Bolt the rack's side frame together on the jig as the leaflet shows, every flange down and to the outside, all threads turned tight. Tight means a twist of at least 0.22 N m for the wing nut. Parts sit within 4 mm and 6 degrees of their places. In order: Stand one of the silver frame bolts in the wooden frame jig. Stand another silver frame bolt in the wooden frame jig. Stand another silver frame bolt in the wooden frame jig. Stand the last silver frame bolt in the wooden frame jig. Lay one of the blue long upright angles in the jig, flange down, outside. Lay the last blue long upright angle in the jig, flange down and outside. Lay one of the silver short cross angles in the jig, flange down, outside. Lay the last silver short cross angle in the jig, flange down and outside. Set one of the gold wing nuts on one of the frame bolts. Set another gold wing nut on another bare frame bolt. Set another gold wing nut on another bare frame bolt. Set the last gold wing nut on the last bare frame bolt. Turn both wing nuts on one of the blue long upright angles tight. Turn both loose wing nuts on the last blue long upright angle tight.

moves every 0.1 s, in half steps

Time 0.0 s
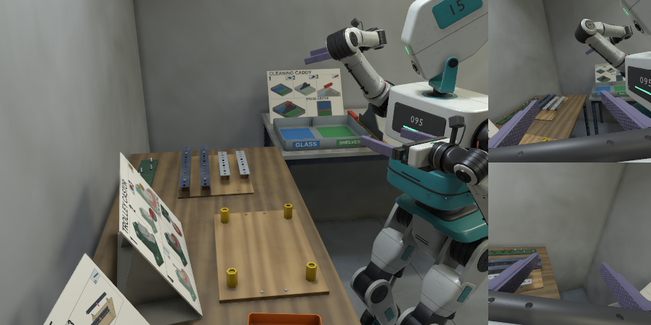C524 R560578686409529530531497595128e575553607 L586600520456507590590502544128e660656460

hold
R500494500 L500494500
R500480500e500482500 L500480500e500482500
R500464500e500464500 L500464500e500464500
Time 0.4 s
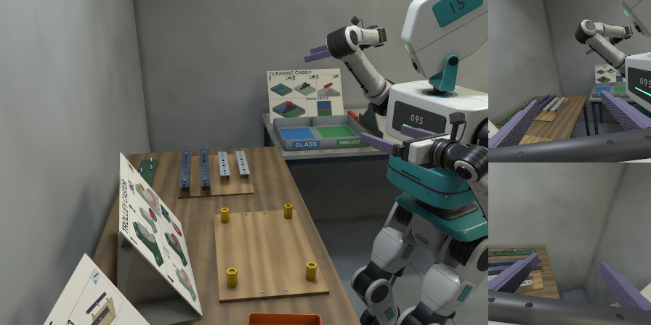C524 R560575686409529530531497595128e575552607 L586597520456507589590502544128e659655460

R500454500e500456500 L500454500e498454498
R500452500e502458498 L500452500e498454498
R500454500e502458498 L500456500e498456498
R500462500e500460500 L500462500e502462500
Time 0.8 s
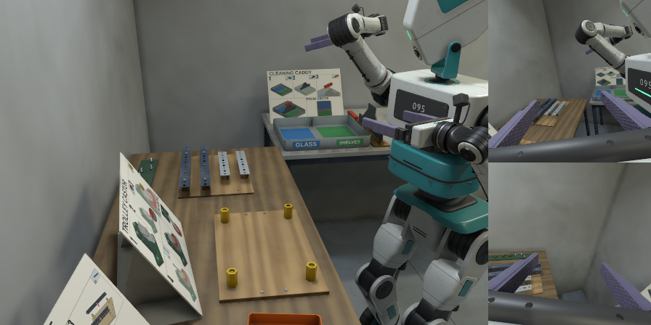C524 R560565686409529530531497595128e575542607 L586587520456507590590502544128e659645460

R500474500e496462504 L500472500e506468506
hold
hold
hold
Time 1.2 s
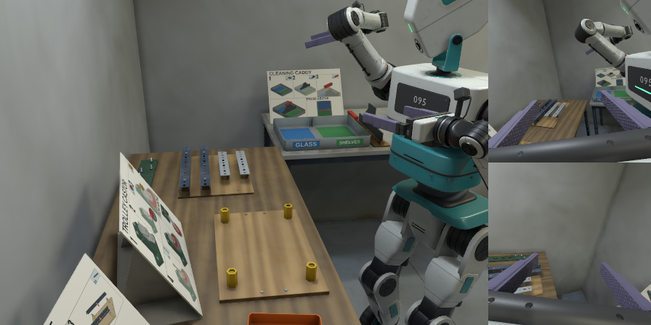C524 R560563686409529530531497595128e575538607 L586584520456507589590502544128e660641461

L500498500
hold
B501500500
B508500500
B520500500
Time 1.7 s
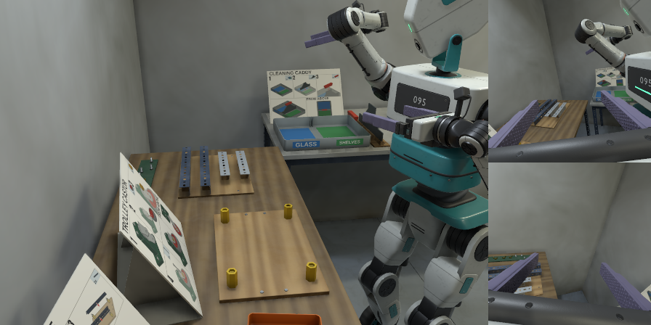C524 R559562686409529530531497595128e574538607 L586584520456507589590502544128e659641460

R496500498 B534500501
B545500501
B553500501
B559500501
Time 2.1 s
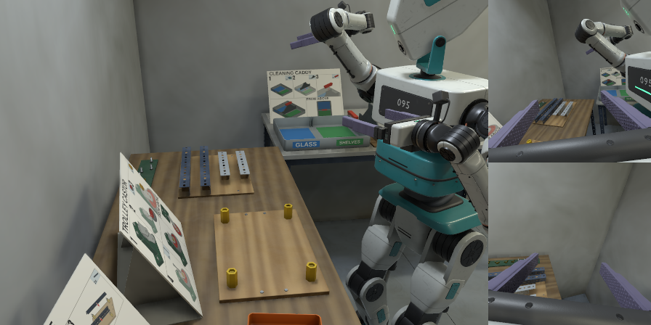C524 R542562678409529530530497595128e557537599 L569584512456507589590502544128e642641452

B562500501
B563500501
B562500501
B557500501
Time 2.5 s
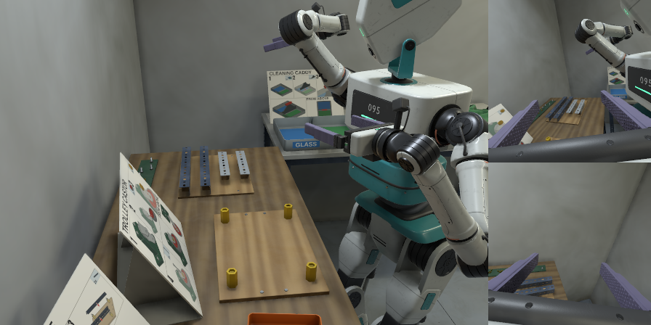C524 R517562666409529530530497595128e532538587 L544584500455507589590502545128e618641441

B550500501
B541500500
B530500500
B518500500
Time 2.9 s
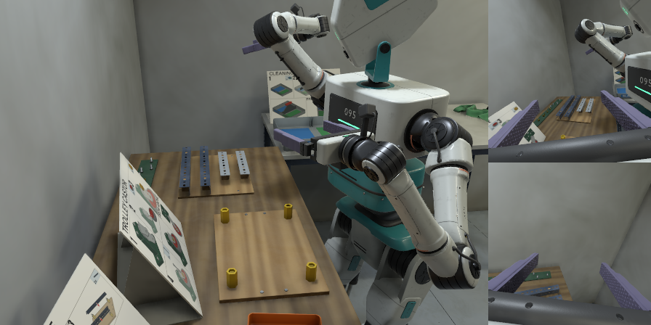C524 R499562658409529530530497595128e515538579 L527584492455507589590502545128e601641433

B506500503
B500500514
B498500532
R498500496 B500500546
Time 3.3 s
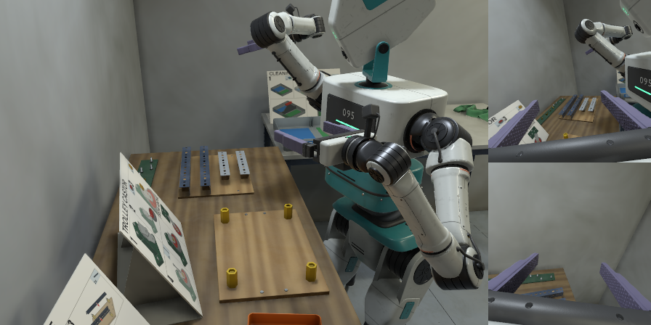C524 R494562653408529525526497597128e513538575 L529584488451507587587502549128e605641433

L500502496 B501500550
B501500544
B500500529
R501500504
